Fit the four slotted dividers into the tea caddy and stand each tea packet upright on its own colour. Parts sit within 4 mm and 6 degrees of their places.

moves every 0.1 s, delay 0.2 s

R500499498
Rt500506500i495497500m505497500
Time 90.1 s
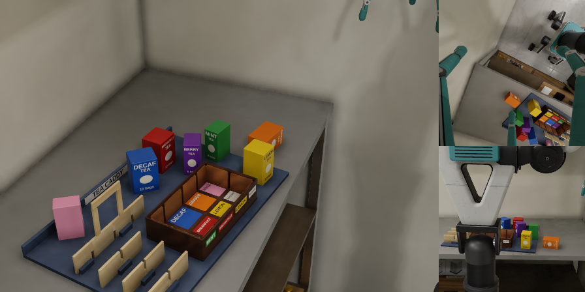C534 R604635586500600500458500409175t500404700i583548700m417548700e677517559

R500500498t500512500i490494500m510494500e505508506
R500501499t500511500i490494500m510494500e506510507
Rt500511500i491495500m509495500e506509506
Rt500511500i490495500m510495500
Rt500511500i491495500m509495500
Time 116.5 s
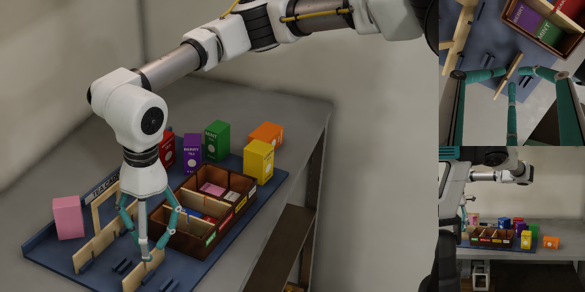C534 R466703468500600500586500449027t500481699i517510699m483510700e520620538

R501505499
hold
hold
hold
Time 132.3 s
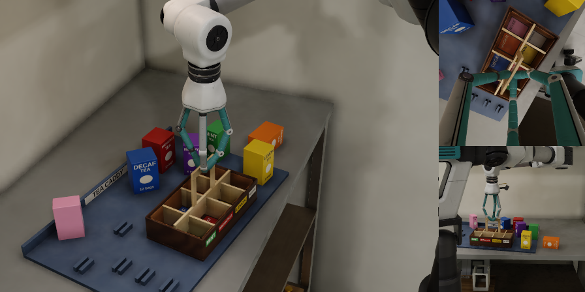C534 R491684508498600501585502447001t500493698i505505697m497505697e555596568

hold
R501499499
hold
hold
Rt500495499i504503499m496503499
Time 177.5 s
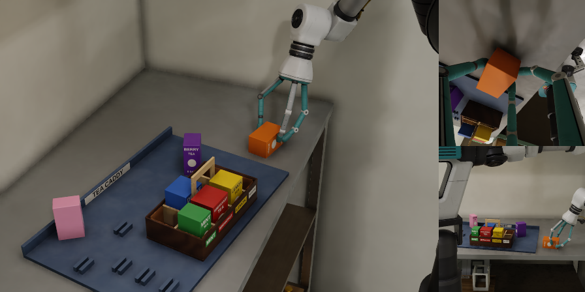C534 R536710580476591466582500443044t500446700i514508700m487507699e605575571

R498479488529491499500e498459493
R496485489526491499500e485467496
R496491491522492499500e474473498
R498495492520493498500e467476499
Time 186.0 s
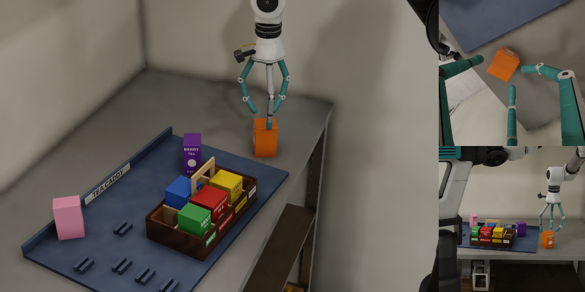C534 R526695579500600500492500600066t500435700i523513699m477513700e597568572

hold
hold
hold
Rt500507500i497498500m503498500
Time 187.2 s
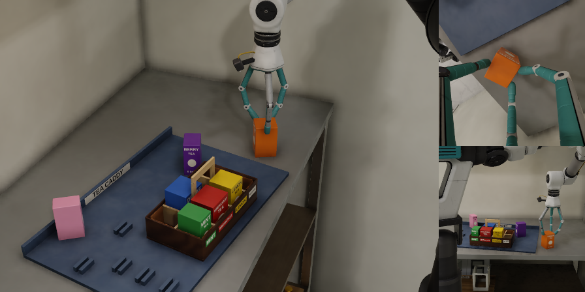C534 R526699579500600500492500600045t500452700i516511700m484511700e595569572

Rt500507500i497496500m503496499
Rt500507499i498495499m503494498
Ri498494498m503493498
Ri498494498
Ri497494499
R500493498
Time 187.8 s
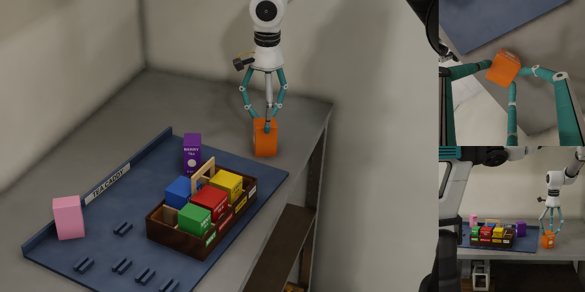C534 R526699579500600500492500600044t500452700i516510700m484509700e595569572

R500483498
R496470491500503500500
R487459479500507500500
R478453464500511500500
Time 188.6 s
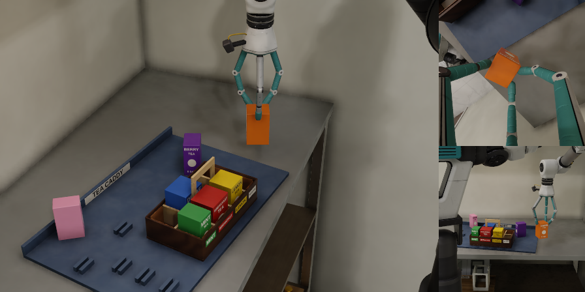C534 R518681568500600500505500600044t500452700i515509700m484509700e597565571

R467452446500517500500
R467452446499517500500
R467452446499517500500
R466457446500517500500
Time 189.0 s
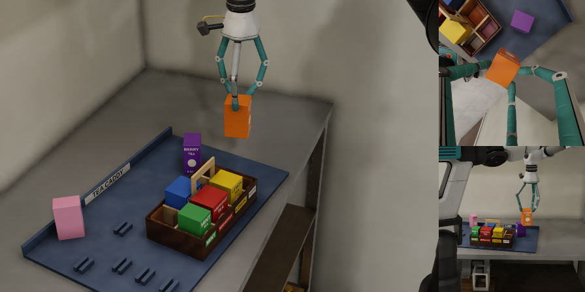C534 R505663548500600500527500596044t500452700i515509700m484509700e589571573

R465466444500518500500
R469492450500516500500
R478526463500511500500
R489554479500506500500
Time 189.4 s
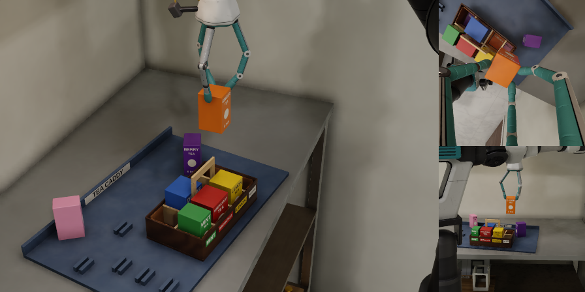C534 R493651530500600500546500589044t500452700i515509700m484509700e571583573

R498567491
R501563497
R502549499
R501531499
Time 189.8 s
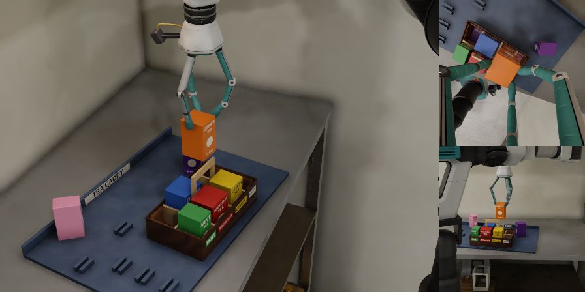C534 R490669525501600500551500586044t500452700i515509700m484509700e565589571

hold
hold
hold
hold
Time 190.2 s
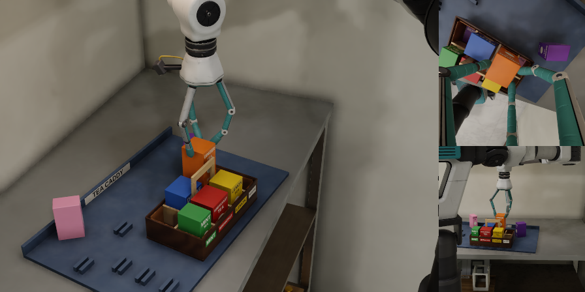C534 R490679524500600500550500586044t500452700i515509700m484509700e564591571

hold
hold
R502498499
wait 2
R502503497501500500500
R503509496
R503514496
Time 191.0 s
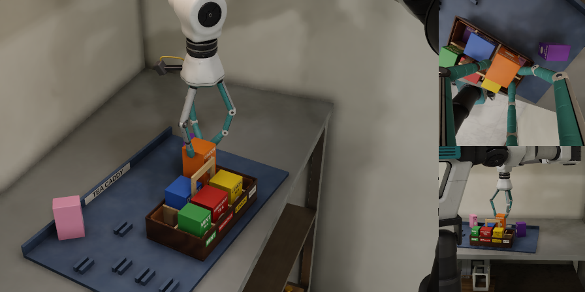C534 R491680524500600500550500586044t500452700i515509700m484509700e565591571

R502517498
R501521499
R501524499
R502524499
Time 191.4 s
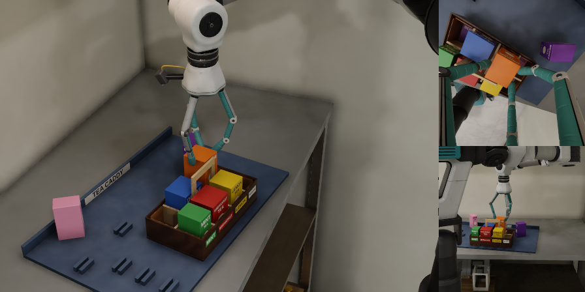C534 R491686524500600501550499586044t500452700i515509700m484509700e564593571

R502521499
R502513500
hold
hold
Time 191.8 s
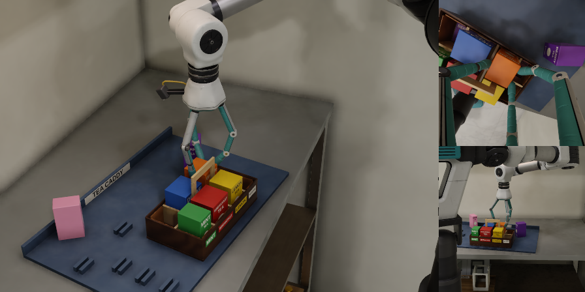C534 R491693524500600501550499586044t500452700i515509700m484509700e563595570

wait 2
Rt500498500i503502500m497502500
Ri502501499m498501499
Rt500498500i502501499m498501499
Ri504501500m496501500
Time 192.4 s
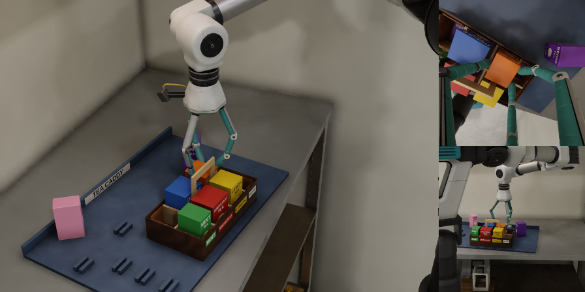C534 R491694524500600501550499586048t500450700i517510700m483510699e563595570

Rt500501500i504502501m496502501
Rt500502500
hold
hold
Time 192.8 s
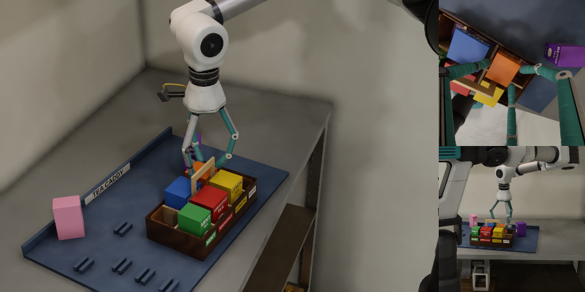C534 R491694524500600501550499586053t500450700i521512700m479512700e563595570

hold
R500488499
R497477498501501500500
R484465492501507500500
R468464484500513500500i501500500
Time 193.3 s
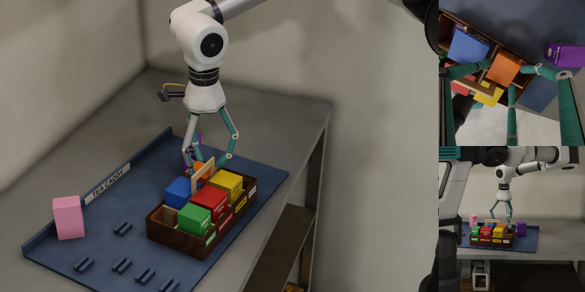C534 R491692524500600501550499586053t500451699i521512700m479512700e563595570

R448476476500520500500i501501500m499501500e456525482
R436494471500524500500i502501500
R429506468500527500500m499501500
R428511467500528500500i501500499
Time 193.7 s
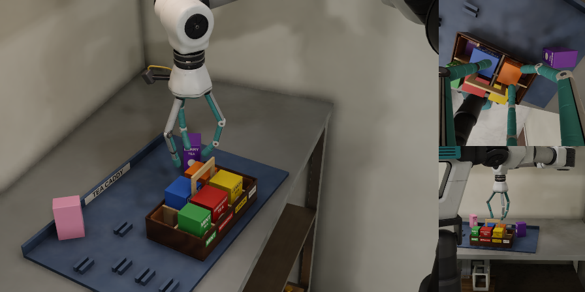C534 R479682519500600501564499577054t500451699i522513700m478513700e550602565

R429512467500529501500
R429512467500528501500
R430512468500528501500
R434511470501526501500
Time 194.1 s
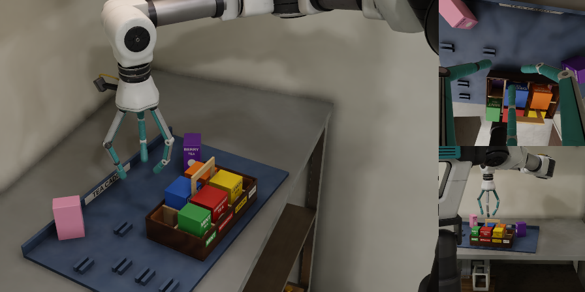C534 R454686508501600500585499552055t500451699i523513699m477513700e529612550

R447509476501521501500
R462506483501515502500
R480502491501509502500
R492500496
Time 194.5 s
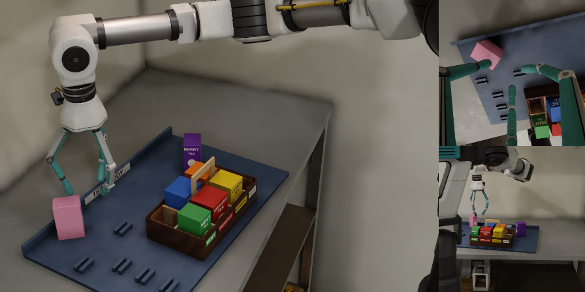C534 R433690499502600499597498526055t500451699i523513699m477513700e513615532

hold
hold
hold
Rt500493500i497498500m504498500
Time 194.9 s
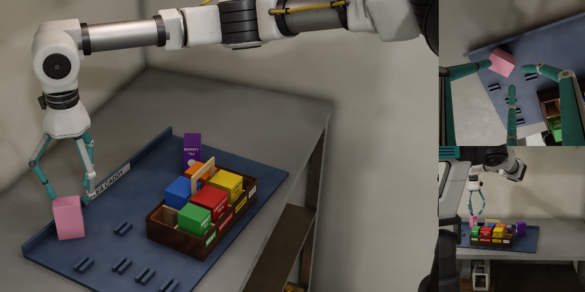C534 R429691497501600500598499520055t500451699i523513699m477513700e512615530

hold
Rt500493500i497498500
Rt500493500
Rt500493500
Rt500494500
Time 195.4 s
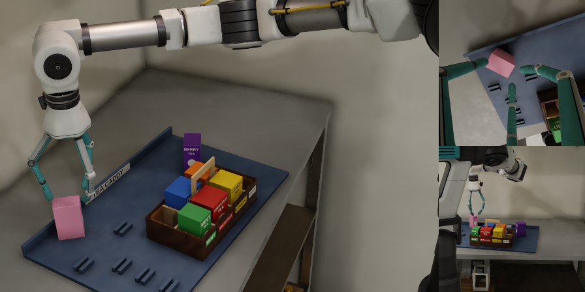C534 R429691497500600500598500520056t500441700i520511699m481511700e512615531

hold
hold
hold
R501505500
R500511500500499500500
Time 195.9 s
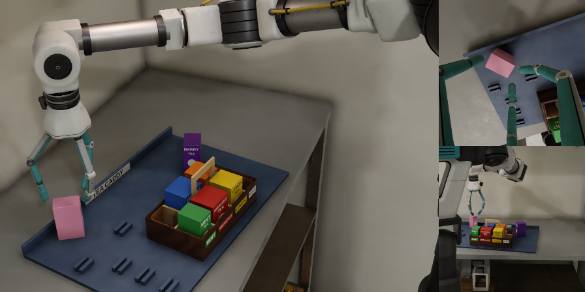C534 R429691497500600500598500520060t500436700i519511699m481511700e512615531

R500516500
R500515499
R501511499
hold
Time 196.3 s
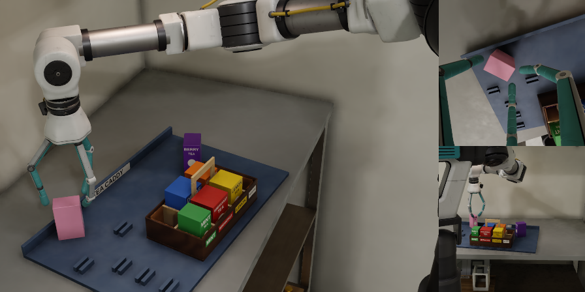C534 R428696498501600500598499521060t500436700i519511699m481511700e512617530

hold
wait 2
R502498499t500507500i498499501m502498501
hold
Rt500507500i498499501m503498500
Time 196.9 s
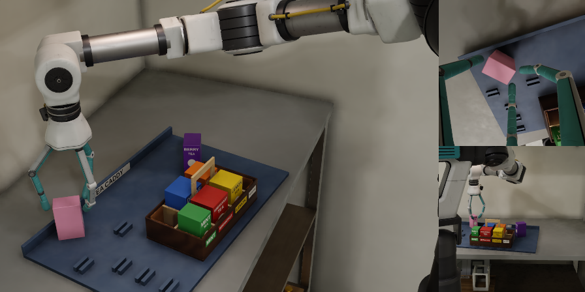C534 R428698497500600500598500521058t500438700i519511700m482511700e512618529

Rt500505500i497499500m504498499
Ri496498500m504498500
Ri496498500m504498500
Rt500503500i496498500m503497500
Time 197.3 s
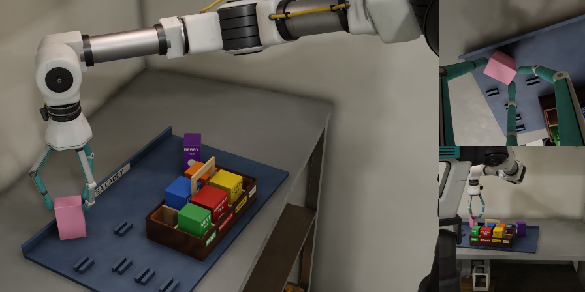C534 R429697497500600500598500521048t500445700i516509700m485509700e512618529

Rt500505500i496497499m504496499
Rt500506500i495496499m505495498
Ri495496498m504494498
Ri495495498m504493498
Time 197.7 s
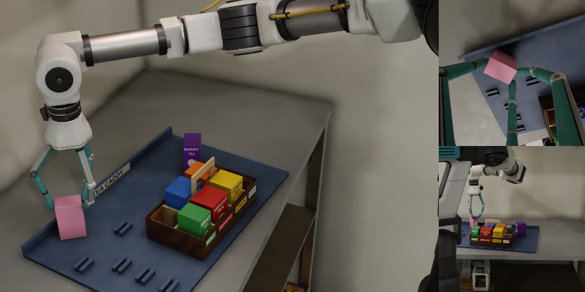C534 R429697498501600500598499521042t500445700i511507700m488508700e512618529

Ri496494498
hold
hold
R501489499
R503477500500498500500
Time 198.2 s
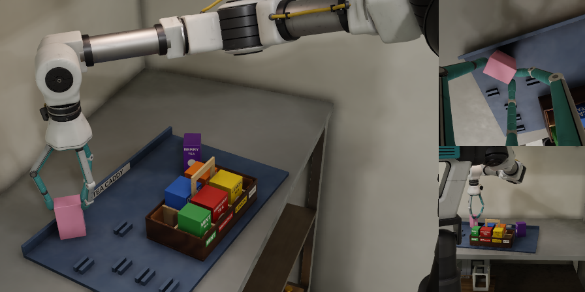C534 R429697497501600500598499521040t500444700i510506700m489506700e512618529

R512462506500488500500
R524453513500475500500
R537454522500459500500
R548461527500448500500
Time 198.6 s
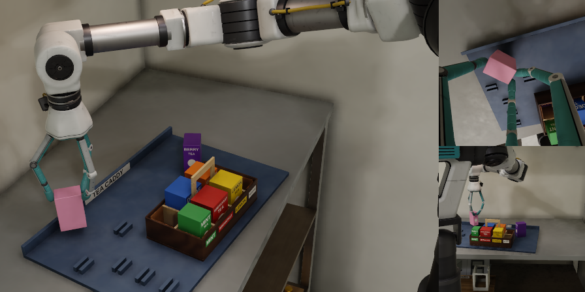C534 R431688499500600500595500532040t500444700i510506700m489506700e514614534

R553468530499442500500
R555471531499440499500
R555471531500439499500
R555470530500439499500
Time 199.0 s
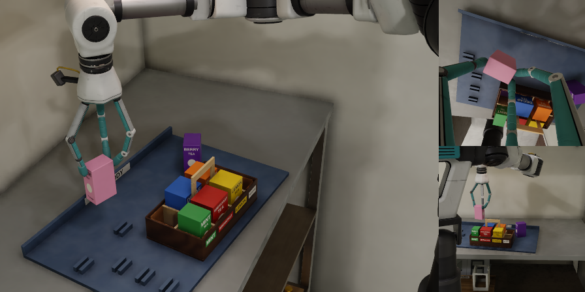C534 R448676509499600500556500583040t500444700i510506700m489506700e528607551

R555470530500439499500
R555470531500439499500
R555472531500438499500
R554475531500439499500
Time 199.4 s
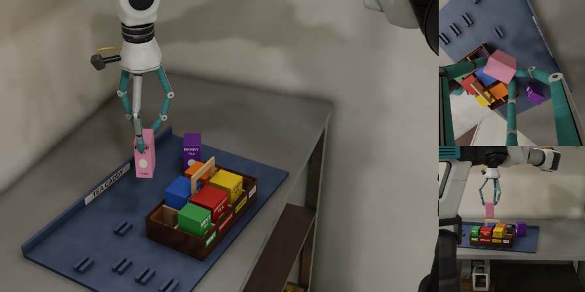C534 R469665522499600500479500598040t500444700i510506700m489506700e545598563

R553490529500440499500
R549509527500445499500
R536533519500460499500
R521549511500476499500
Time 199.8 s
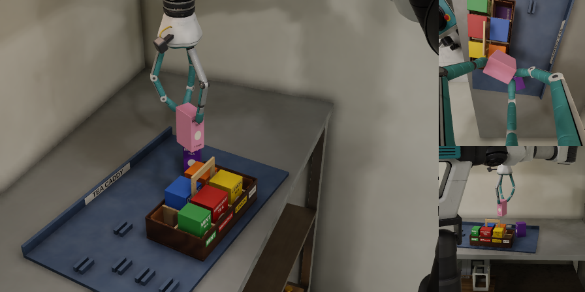C534 R484662531500600500427499568040t500444700i510506700m489506700e564588571

R509550504
R503539501
R502521499
hold
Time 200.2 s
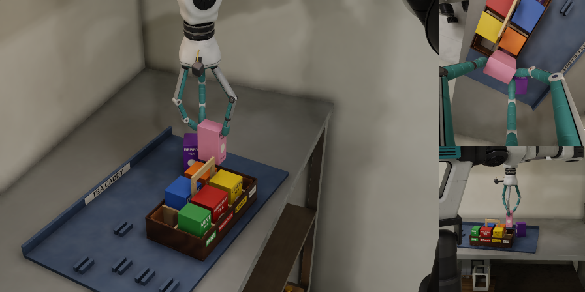C534 R489678534501600500414500551040t500444700i510506700m489506700e568587572

hold
hold
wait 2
R500504498
R500510497500501500500
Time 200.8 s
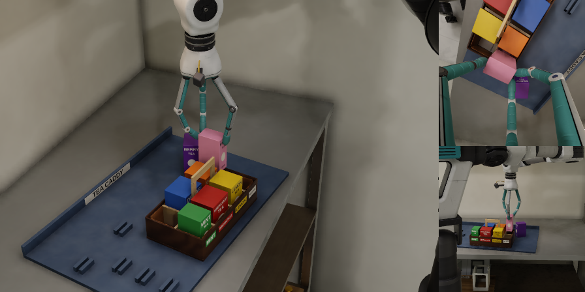C534 R490680534500600500414500551040t500444700i510506700m489506700e568588572

R500516497
R501518498
R501522499
R501525500
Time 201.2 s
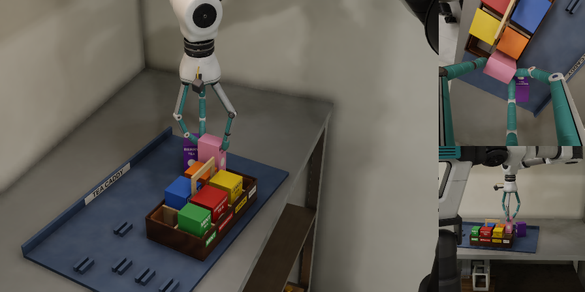C534 R489685533501600500414501552040t500444700i510506700m489506700e566590571

R501526499
R501523499
R501514499
hold
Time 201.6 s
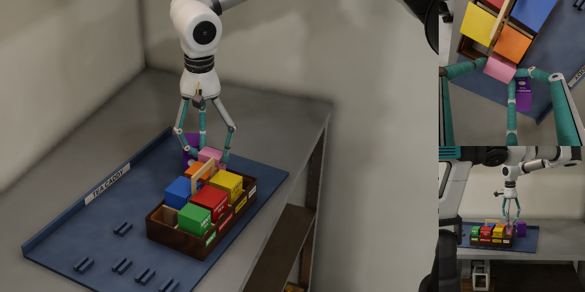C534 R489694533501600500414501552040t500444700i510506700m489506700e564592571

hold
hold
Rt500493499i502501499m498501499
hold
Rt500493499
